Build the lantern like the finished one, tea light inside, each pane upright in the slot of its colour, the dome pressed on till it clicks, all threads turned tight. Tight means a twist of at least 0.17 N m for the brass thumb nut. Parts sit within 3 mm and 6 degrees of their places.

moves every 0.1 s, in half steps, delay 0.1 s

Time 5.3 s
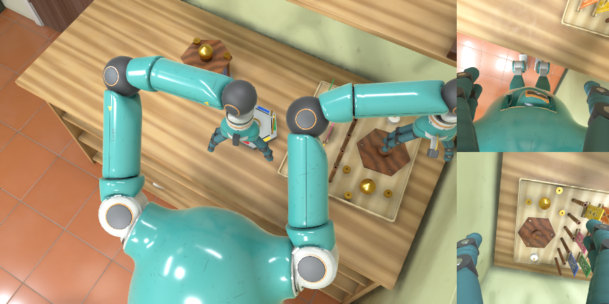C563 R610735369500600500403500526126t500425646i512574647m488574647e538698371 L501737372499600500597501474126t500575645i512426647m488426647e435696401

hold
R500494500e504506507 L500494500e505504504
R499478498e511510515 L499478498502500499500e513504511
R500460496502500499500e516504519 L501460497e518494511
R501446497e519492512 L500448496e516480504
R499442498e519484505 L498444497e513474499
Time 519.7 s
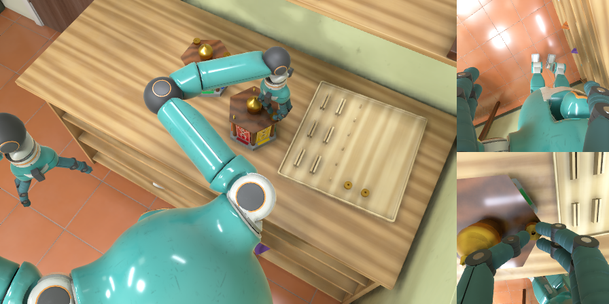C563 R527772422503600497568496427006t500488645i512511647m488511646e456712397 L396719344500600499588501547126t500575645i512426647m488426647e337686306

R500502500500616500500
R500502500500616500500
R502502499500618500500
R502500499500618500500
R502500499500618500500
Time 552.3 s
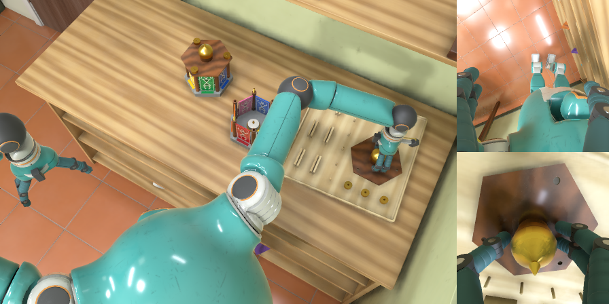C563 R610805399499600498487498401056t500463646i512536647m488536647e538734412 L396719344500600499588501547126t500575645i512426647m488426647e337686305

R500490500
R500474500
R500452500502500499500
R500432500
R500430500502500499500
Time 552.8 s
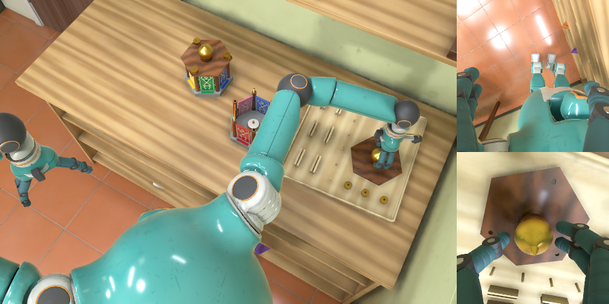C563 R610794399500600499487499401056t500463646i512537647m488536647e537729412 L396719344500600499588501547126t500575645i512426647m488426647e337686305

R500440500
R500460500
R500482500
hold
hold
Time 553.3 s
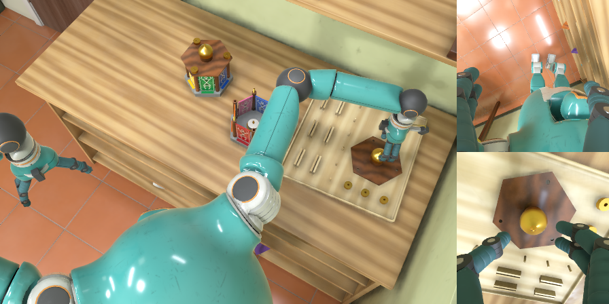C563 R610787399500600500487500401056t500463646i512537647m488536647e536725412 L396719344500600499588501547126t500575645i512426647m488426647e337686305

R497490502502504499500t500508500i500492500m500491500
R485478506502512499500t500512500i500488500m500488500
R457476518500524500500t500512500i500488500m500488500
R427478529498538501500t500512500i500488500m500487500
R400478539500550500500t500503499i500498499m500497499
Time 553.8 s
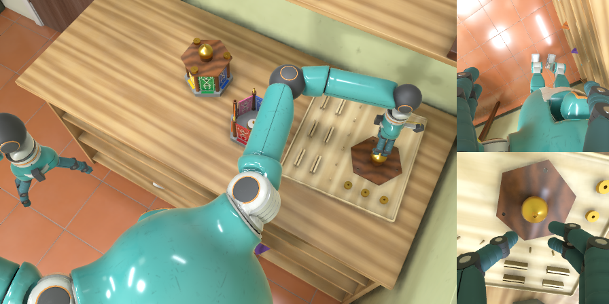C563 R599781403501600500465500406028t500477646i512523647m488522647e527724415 L396719344500600499588501547126t500575645i512426647m488426647e337686305

R384478547501556502500t500510497i500492498m500492498
R378476548501558502500t500502500i500498500m500499500
R378476548498560501500t500508498i500493499m500493499
R378478548498562501500t500499502i500499501m500499501
R380478549501562502500t500503499i500497499m500497499e384504479
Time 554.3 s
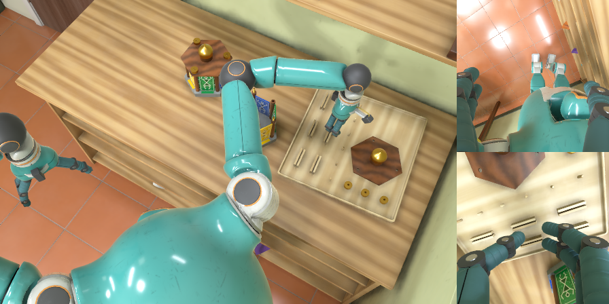C563 R569775415501600500425501434017t500483644i512518646m488517646e493722416 L396719344500600499588501547126t500575645i512426647m488426647e337686306

R380476549501562502500t500510496i500492497m500491497
R378476548501560502500t500499501i500500501m500501501
R381478546499558503500
R394484541499554503500i500504502m500505502
R416500535500546500500t500497501
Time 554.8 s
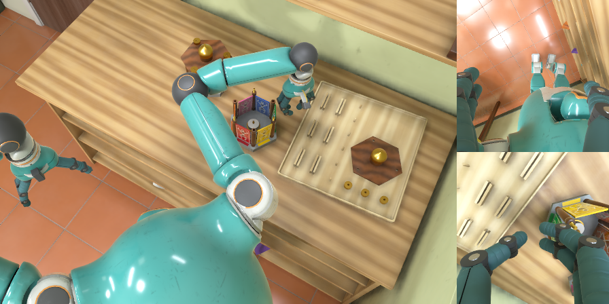C563 R535769428501600500401501487018t500482646i512517647m488517647e466723406 L396719344500600499588501547126t500575645i512426647m488426647e337686305

R442518524500536500500
R469530514501524502500
R489532504501514502500
R498522501500508500500
hold
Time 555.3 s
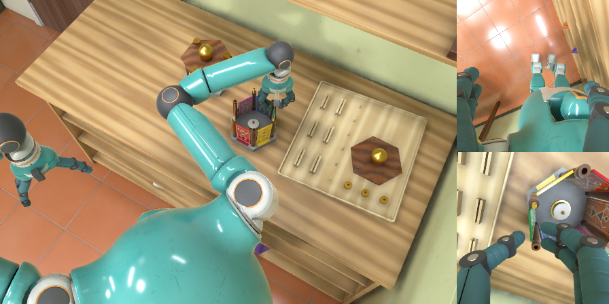C563 R529775430501600500400501504019t500481646i512518647m488517647e459727402 L396719344500600499588501547126t500575645i512426647m488426647e337686305

hold
R500500500
R500502500
R499508498
R496518498500498500500
R496528498
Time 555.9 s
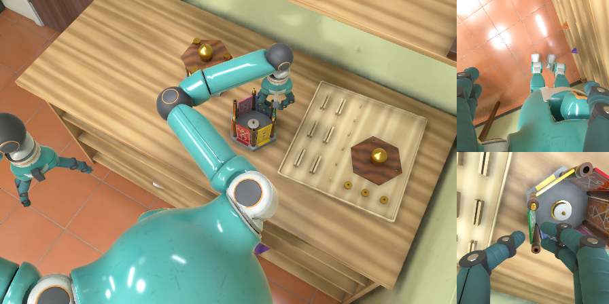C563 R528778430501600500400501503019t500481646i512518647m488517647e459729401 L396719344500600499588501547126t500575645i512426647m488426647e337686305

R498534497
R499530498
R500522500
R496512500
R493504500
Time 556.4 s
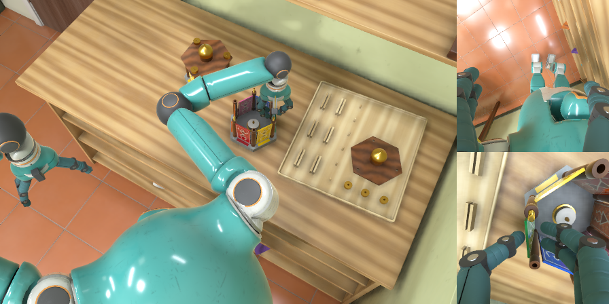C563 R528784430501600500400501503019t500481646i512518647m488517647e458733400 L396719344500600499588501547126t500575645i512426647m488426647e337686305

hold
R497498499
R498498501
R497500502
R496500500
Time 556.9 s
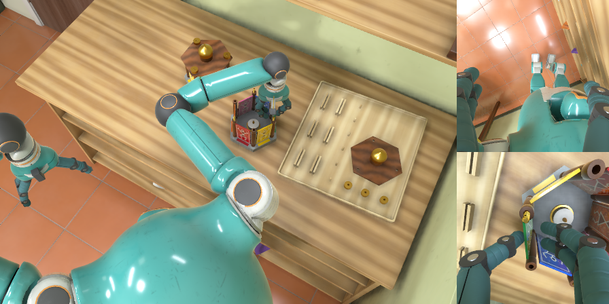C563 R526784430501600500400501503019t500481646i512518647m488517647e458733400 L396719344500600499588501547126t500575645i512426647m488426647e337686305

hold
R497500499
hold
R498500501
R497500499
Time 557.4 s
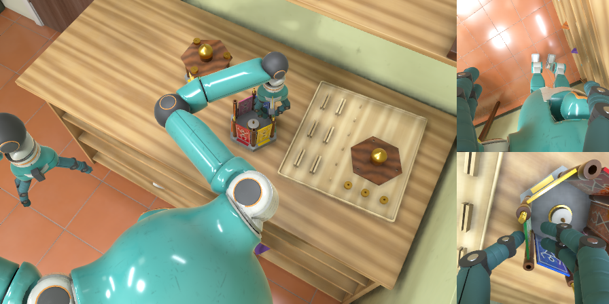C563 R526784430501600500400501503019t500481646i512518647m488517647e457733399 L396719344500600499588501547126t500575645i512426647m488426647e337686305

R497500499
hold
hold
R505500504
R507500508
R508500507
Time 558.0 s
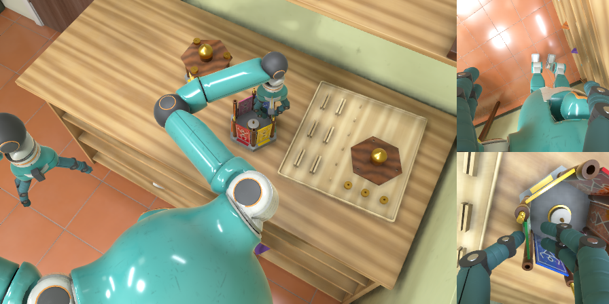C563 R526784430501600500400501503019t500481646i512518647m488517647e458733400 L396719344500600499588501547126t500575645i512426647m488426647e337686305

R508500507
R506500503
hold
hold
hold
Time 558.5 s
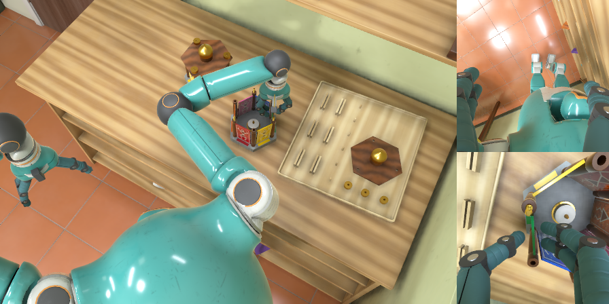C563 R527784431501600500400501503019t500481646i512518647m488517647e459733401 L396719344500600499588501547126t500575645i512426647m488426647e337686305

Rt500505500i500495500m500495500
hold
Rt500505500i500495500m500494500
Rt500503499i500498499m500498499
Rt500509496i500493497m500493497
Rt500504499i500497499m500497499
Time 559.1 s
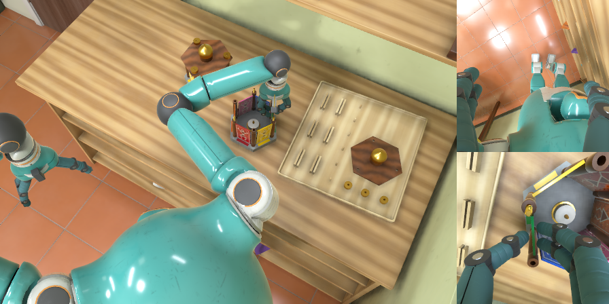C563 R527784431501600500400501503002t500490644i512510645m488510645e459733401 L396719344500600499588501547126t500575645i512426647m488426647e337686305

Rt500509497i500493498m500492498
Rt500513494i500489496m500488496
R501500502501494502500t500514492i500489495m500488494
R500500500501482502500t500511495i500492497m500491496
R500500500500474500500t500507498i500495499m500494498
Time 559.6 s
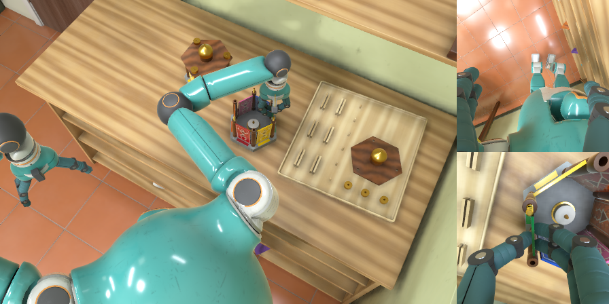C563 R527784431500600501400500494000t500493643i512508645m488507645e459733401 L396719344500600499588501547126t500575645i512426647m488426647e337686305

R500500500500472500500t500504498i500497499m500497499
R498500501500474500500t500502499i500497499m500499500
R500500500500478500500t500501499i500498499m500501500
R500500500500482500500t500501500m500502501
R499500498500484500500t500501500i500498499m500501500
